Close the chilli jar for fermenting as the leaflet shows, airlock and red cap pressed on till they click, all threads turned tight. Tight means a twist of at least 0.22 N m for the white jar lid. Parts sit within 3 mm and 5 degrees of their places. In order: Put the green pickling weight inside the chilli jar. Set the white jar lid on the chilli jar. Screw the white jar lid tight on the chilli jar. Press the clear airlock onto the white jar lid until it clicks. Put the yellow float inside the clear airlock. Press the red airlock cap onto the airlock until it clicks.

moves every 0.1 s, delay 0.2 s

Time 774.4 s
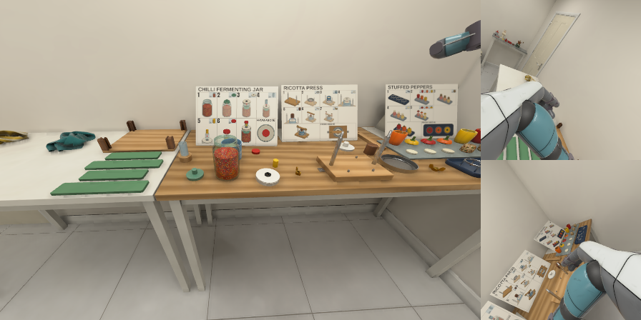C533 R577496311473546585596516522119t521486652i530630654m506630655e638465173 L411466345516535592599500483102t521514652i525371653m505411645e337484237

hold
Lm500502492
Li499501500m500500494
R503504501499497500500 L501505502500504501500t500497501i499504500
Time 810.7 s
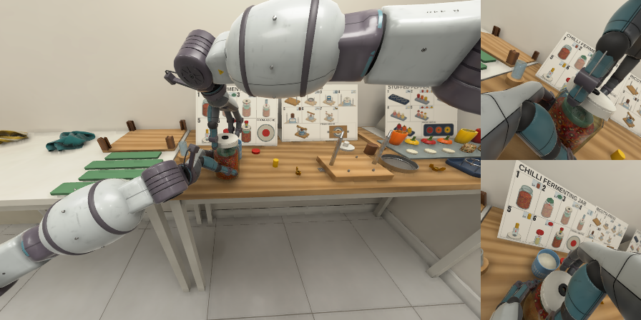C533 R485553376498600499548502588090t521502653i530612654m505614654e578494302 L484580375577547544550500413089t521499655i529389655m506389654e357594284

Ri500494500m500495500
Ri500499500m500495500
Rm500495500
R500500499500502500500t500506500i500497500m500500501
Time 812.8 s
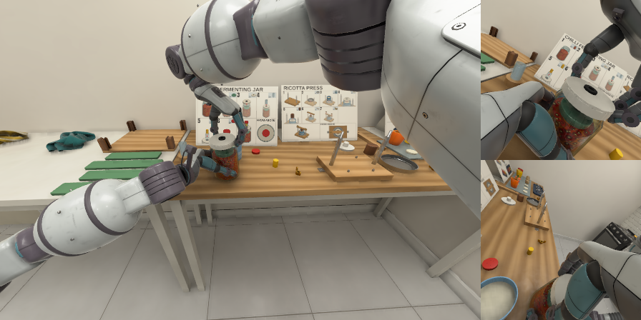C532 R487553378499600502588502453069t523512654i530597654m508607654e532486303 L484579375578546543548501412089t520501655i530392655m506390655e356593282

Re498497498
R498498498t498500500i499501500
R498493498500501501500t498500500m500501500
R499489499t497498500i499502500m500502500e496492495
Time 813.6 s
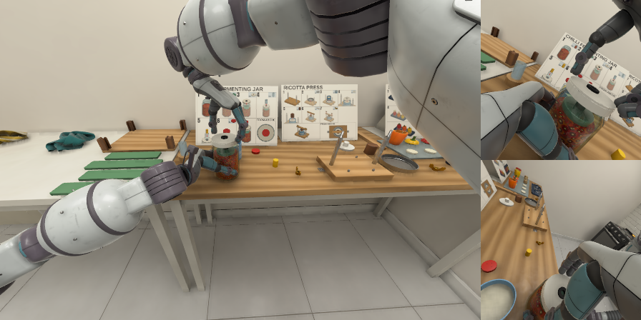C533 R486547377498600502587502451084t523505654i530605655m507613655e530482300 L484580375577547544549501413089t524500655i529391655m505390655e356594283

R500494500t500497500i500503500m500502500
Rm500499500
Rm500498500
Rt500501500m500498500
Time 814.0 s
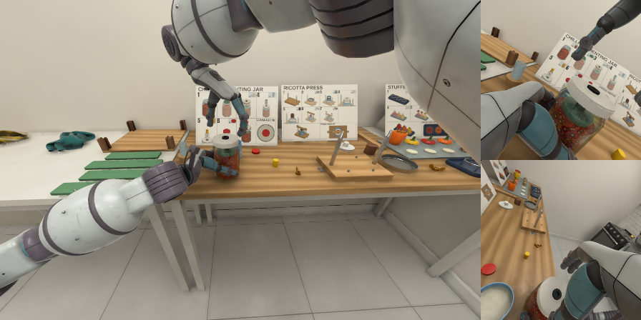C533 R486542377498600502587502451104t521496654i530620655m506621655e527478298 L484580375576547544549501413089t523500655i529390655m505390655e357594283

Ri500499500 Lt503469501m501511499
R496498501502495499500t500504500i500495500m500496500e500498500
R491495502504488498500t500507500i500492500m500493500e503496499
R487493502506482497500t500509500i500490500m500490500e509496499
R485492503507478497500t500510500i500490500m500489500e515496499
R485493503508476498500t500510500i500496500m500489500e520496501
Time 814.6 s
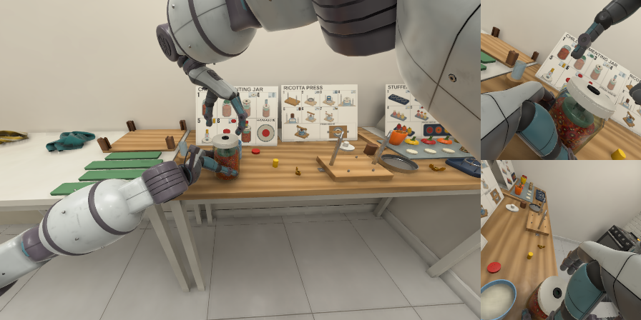C533 R484542377500600504591502459095t521500654i529615655m506616655e527477297 L484580375576547544549501413089t523500655i529391655m505390655e357594283

R485494504509475499500i500496500m500495500e525498502
R486495505508475500500t500502500i500496500m500496500e529505505
R486497506508475501500t500502500e531509507 Lt502469501
R487499507507474502500i500499500e533514509
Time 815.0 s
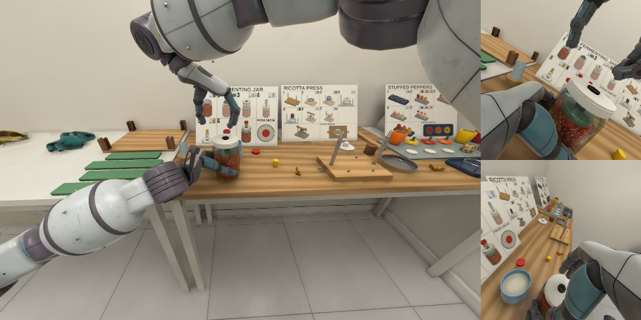C533 R478538379500599516600502494073t521512654i529606655m506604655e535476298 L484581375576547544549501413089t523500655i529391655m505390655e357594284

R487500507506474503500t500510499i500494500m500496499e534520511
R486502508505474503500t500500499i500499500m499500500e533526512
R486504509504474503500t500499500m500501500e530522509
R486508510503474503500e526517506
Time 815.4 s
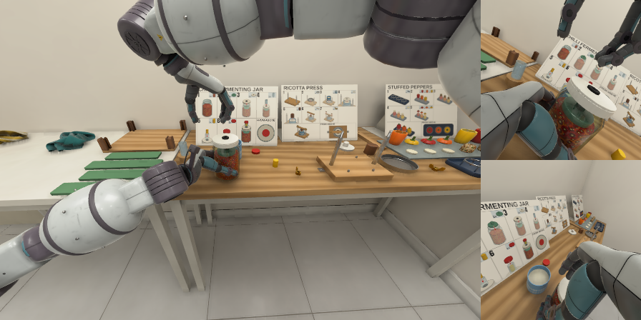C532 R471537383490597524595502532067t521515654i529602655m506602654e548482302 L484580375576547544549501413089t523500655i529391655m505390655e357594284

R486510511503474503500
R486515512504474504500
R486519514505474506500
R485524515505475507500
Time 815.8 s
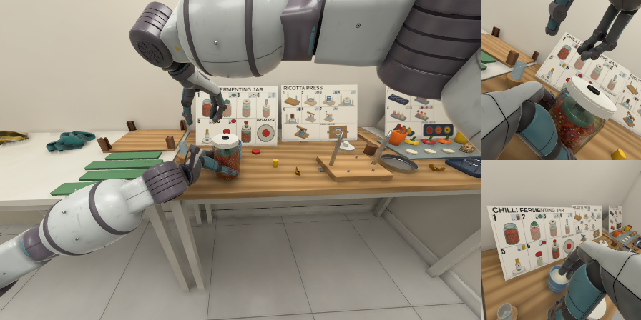C532 R465539387478595522575502566068t521514653i529602655m506602654e558490305 L484581375576547544550501413089t522500655i529391655m505390655e357594284

R484526516505475508500
R482530517504475509500 Lt501470501
R481532518504477509500
R483528515504482508500
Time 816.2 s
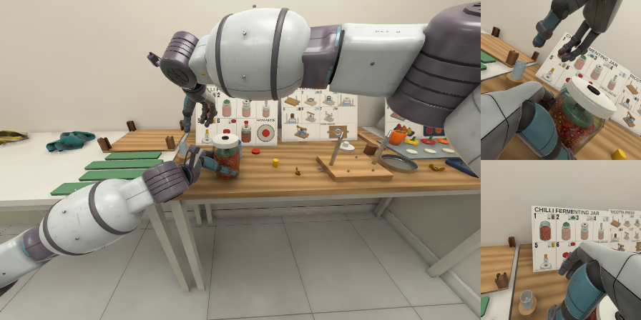C533 R457548393463591517545501589068t521514654i529602655m506602654e568501307 L484580375576547544549501413089t522500655i529391655m505390655e357594284

R486521511502488506500
R492511506501494504500
R497505502
hold
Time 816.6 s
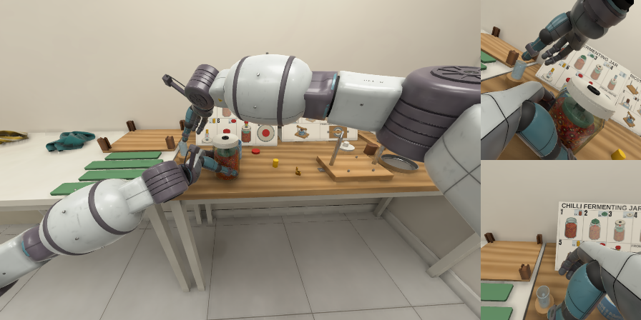C533 R449558399451587509519500598068t521514654i529602655m506602654e572515310 L484580375576547544550500413089t522500655i529391655m505390655e357594284

hold
hold
hold
hold
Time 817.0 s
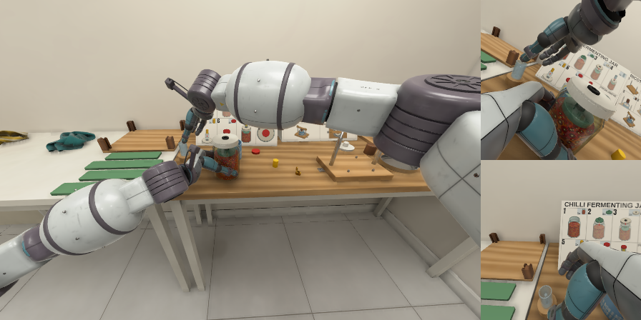C533 R449560400449586509517500599068t521514654i529602655m506602654e572517310 L484580375576547544550500413089t522500655i529391655m505390655e357594284

R500501500
hold
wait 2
R496506502t500503500i500497500m500497500
R492512505t500504500i500495500m500495500
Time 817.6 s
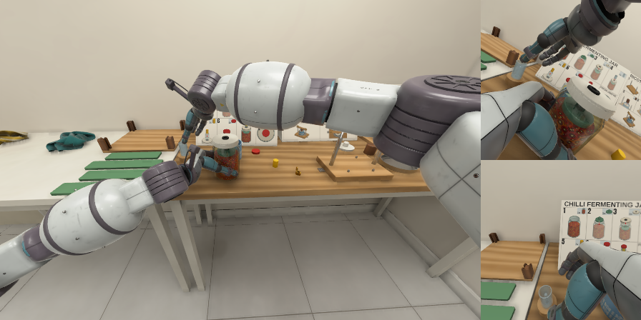C533 R449560400449586509517500599068t521514654i529602655m506602654e572517310 L484580375576547544550500413089t522500655i529391655m505390655e357594284

R487520507t500505500
R485524507t500504500i500495500m500495500
R485526505t500504500i500495500m500495500 Lt500469501m501511499
R487523504t500504500i500495500m500495500
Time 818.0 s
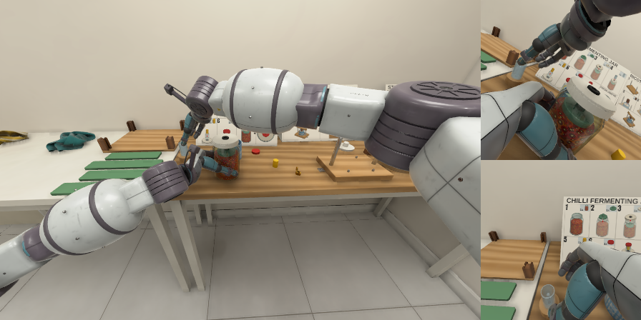C533 R446565402449586509517500599060t521517654i529598655m506598654e569520312 L484580375576547544550500413089t522500655i529391655m505390655e357594284

R489517502t500504500i500495500m500495500
R493512501t500504500i500494500m500495500e494512502
R497506500t500504500i500494500m500495500e499511501
R499502500t500505500i500494500m500495500e500503500
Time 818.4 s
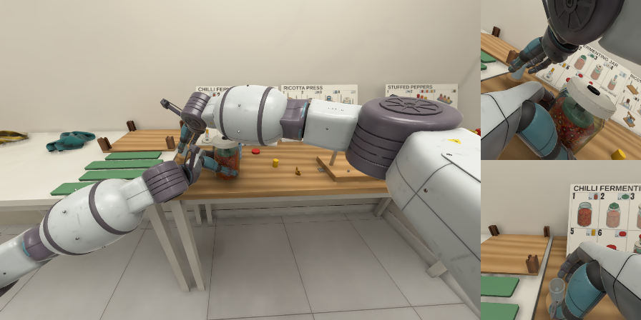C533 R440575403449586508517500599050t522522654i529592655m506592654e563525313 L484580375576547544550500413089t522500655i529391655m506390655e357594284

Rt500505500i500494500m500495500
Rt500505500i501494500m500495500
Rt500505500i501494500m500495500
Rt500506500i500494500m500495500
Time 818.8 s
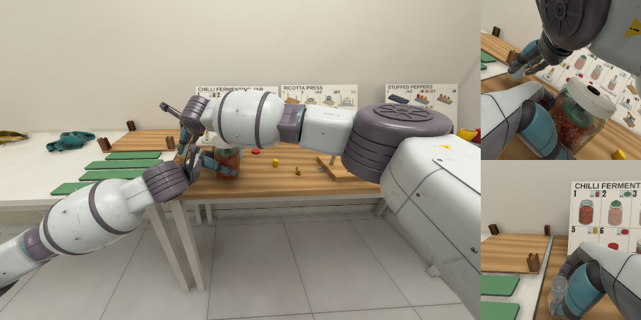C533 R439576404449586509517500599038t522527654i529584655m506586654e562528314 L484581375576547544550500413089t522500655i529391655m506390655e357594284

Rt500501500i500499500m500495500
Rm500495500
Rm500495500
Rm500498500
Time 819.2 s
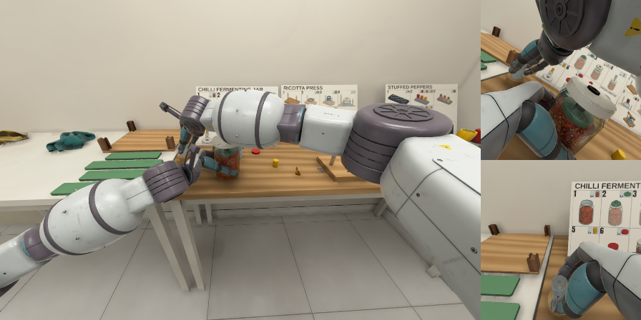C533 R439576403449586509517500599029t522530654i530580655m506580654e562528314 L484581375576547544550500413089t522500655i529391655m506390655e357594284

Rt501516496i499490497m500497498
R499499500t502530491i499482494m500493496
R499493500t503539486i499476491m500489495e501506500
R500487500
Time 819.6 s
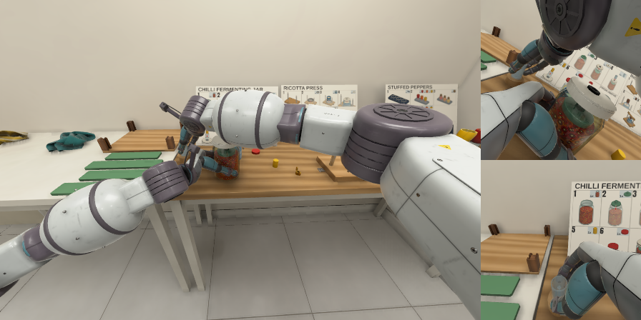C533 R439576404449586509517500599028t522530654i530579655m506577655e562528314 L484581375576547544550500413089t522500655i529391655m506390655e357594284

R500484500t504536488i500475491
R500480500
R503475498
R509468496
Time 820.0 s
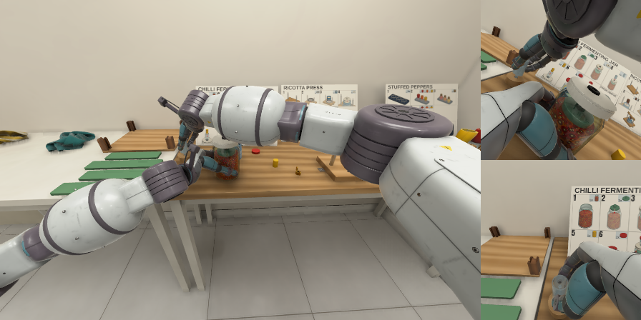C533 R439571403449586509517500599024t521533653i529579655m505577654e562527314 L484580375576547544550500413089t522500655i529391655m506390655e357594284

R517462492
R524459489
R529459487
R532462485499499500500
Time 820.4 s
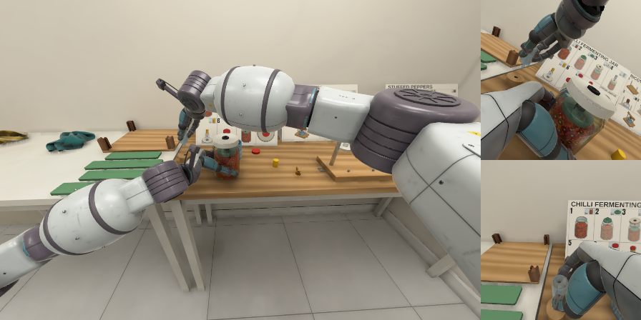C533 R443558401449586509517500598024t521534653i531579655m505577654e566521312 L484580375576547544550500413089t522500655i529391655m506390655e357594284

R533464483
R534466482499498500500
R535467480500497500500
R536472478499496500500
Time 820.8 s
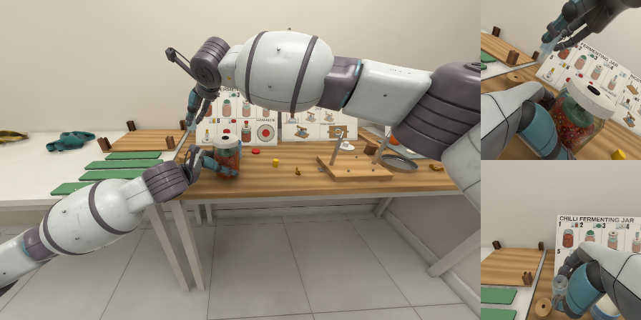C533 R456541395449586509517500599024t521534653i531579655m505577654e580512307 L484580375576547544550500413089t522500655i529391655m506390655e357594284

R539479476499495500500
R540489474499495500500
R538501476499496500500
R533511480499497499500e534508482
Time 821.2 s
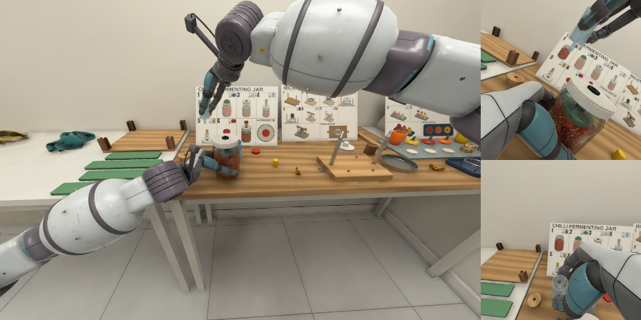C533 R472529385448585507512500599024t521534653i531579655m505577654e596508300 L484580375577547544550500413089t522500655i529391655m506390655e357594284

R522516487e524508487
R511517493499498500500e514509493
R503512497
hold
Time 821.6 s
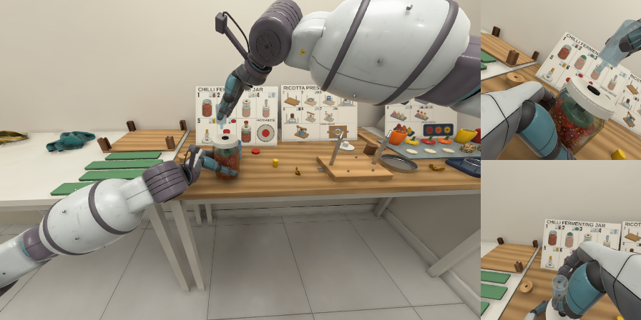C533 R486532377449586505508499600024t521534653i531579655m505577654e610512293 L484581375576547544550500413089t522500655i529391655m506390655e357594284

R500500500
hold
R501501500t506535487
R501503499498500498500
R502506498496500497500
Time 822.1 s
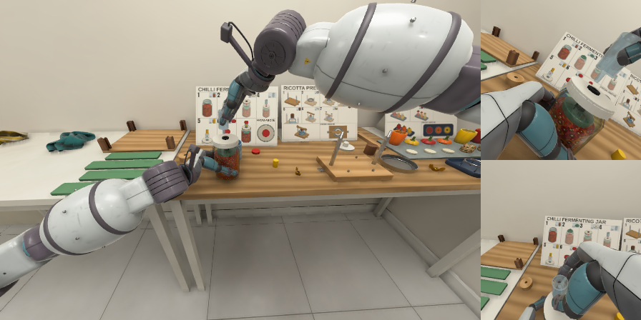C533 R487535376449586503507500600024t521534653i531579655m505577654e612513292 L484580375576547544550500413089t522500655i529391655m506390655e357594284

R501507499497500498500
R500507500
R500507500
R500506499
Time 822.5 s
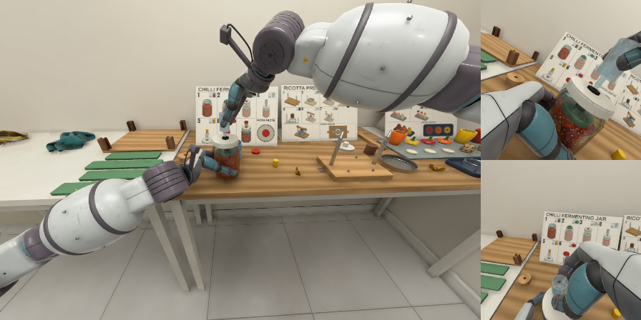C533 R487537375451587500507504600024t522534653i531579655m505577654e611513292 L484580375576547544550500413089t522500655i529391655m506390655e357594284

hold
hold
R499506500499500499500t504534488i498474490
hold
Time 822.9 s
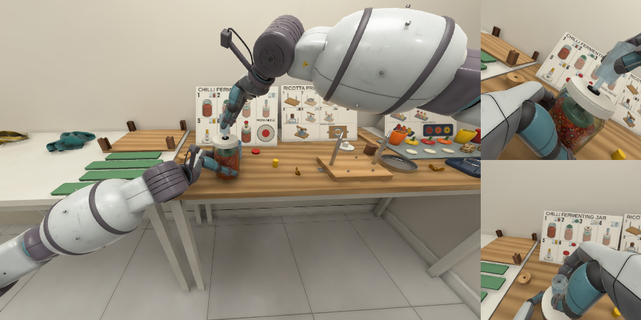C532 R488538375451587500507503600024t523534653i531580655m505577654e612514292 L484581376576547544550500413089t522500655i529391655m506390655e357594284

R499505500
R499502500
R499499500
R499496500
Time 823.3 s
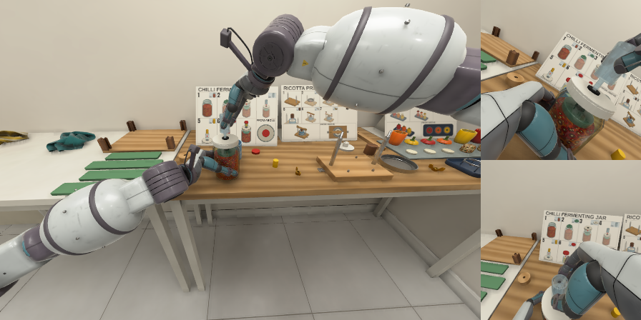C532 R488538375451587500507504600024t523534653i530580655m505576654e612513292 L484581375576547544550500413089t522500655i529391655m506390655e357594284

R499494500
R500495500
hold
R500500500
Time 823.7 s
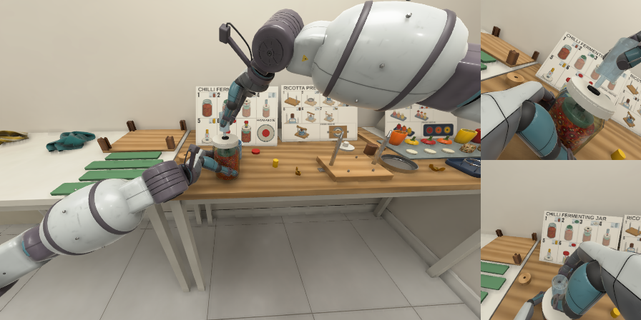C533 R487536375451587500507504600024t522534653i530580655m505576654e611513292 L484580375576547544550500413089t522500655i529391655m506390655e357594284

hold
R500501500
R500503500502500499500
R500504499504500499500
R499505499t503534488
R500506500
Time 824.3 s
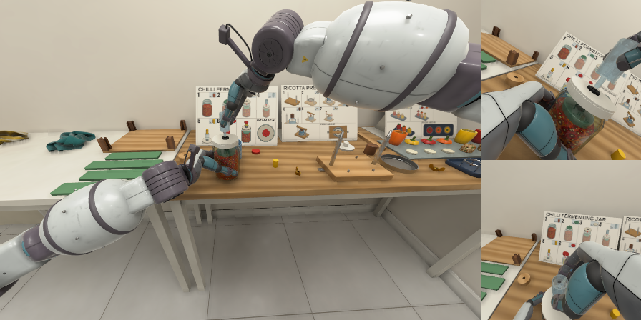C533 R487537375452588501507502600024t522534653i530580655m505576654e611512292 L484580375577547544550500413089t522500655i529391655m506390655e357594284

R500506500
R500507500
hold
R499507500500500499500
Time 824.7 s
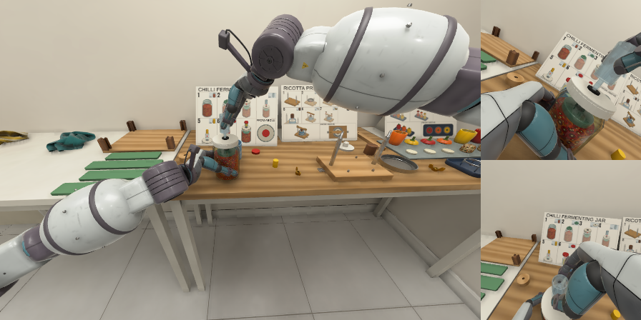C532 R488538375452588503507500600024t522534653i530580655m505576654e612513292 L484581376576547544550500413089t522500655i529391655m506390655e357594284

hold
hold
R499504501
R499501501
R500498501
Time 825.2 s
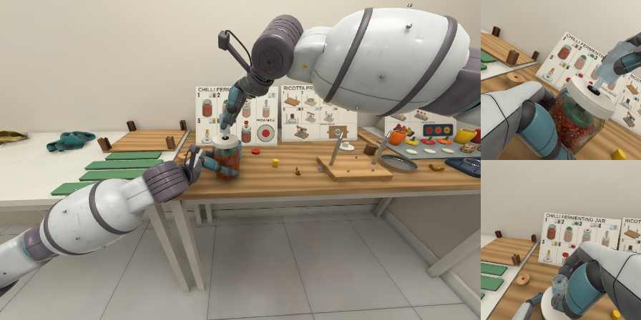C532 R488538375452588504507500600024t522534653i530580655m505576654e612513292 L484581376577547544550500413089t522500655i529391655m506390655e357594284

R500496500
R500496500
hold
hold
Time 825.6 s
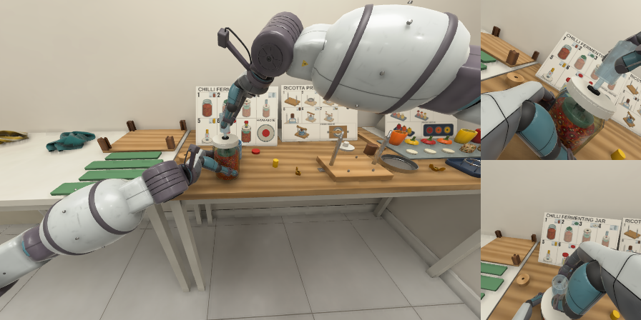C533 R487537375453588503507500600024t522534653i530580655m505576654e612513292 L484580375577547544550500413089t522500655i529391655m506390655e357594284

hold
R500502500
R499505499501500499500
R499507499
R500506500
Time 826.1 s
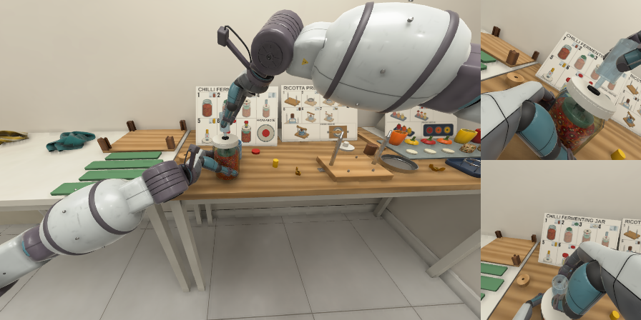C533 R487537375453588503507500600024t521534653i530580655m505576654e612513292 L484580375577547544550500413089t522500655i529391655m506390655e357594284

R500504500
hold
hold
hold
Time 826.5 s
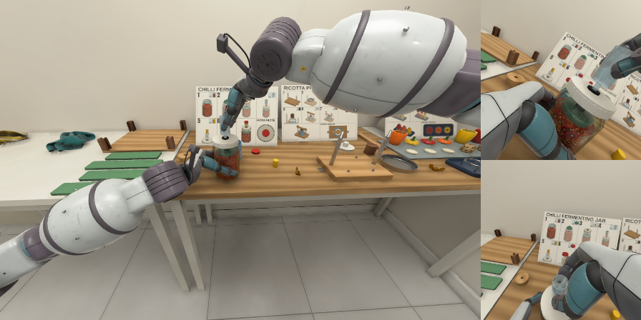C533 R487539375453588504507499600024t521534653i530580655m505576654e612514292 L484580375577547544550500413089t522500655i529391655m506390655e357594284

hold
hold
R500499500
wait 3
R500503500
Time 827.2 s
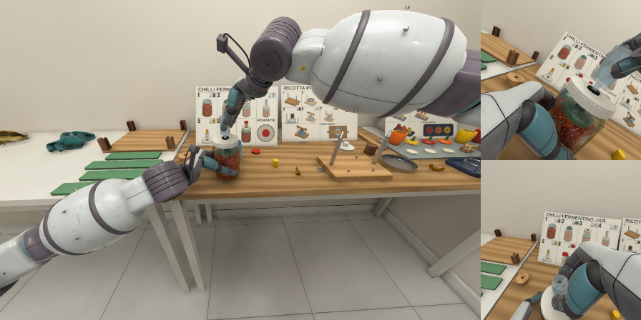C533 R487539375453588504507499600024t521534653i530580655m505576654e612514292 L484580375577547544550500413089t522500655i529391655m506390655e357594284

R500506500e501500499
R500508500
R499507500
R500508500
R500507500
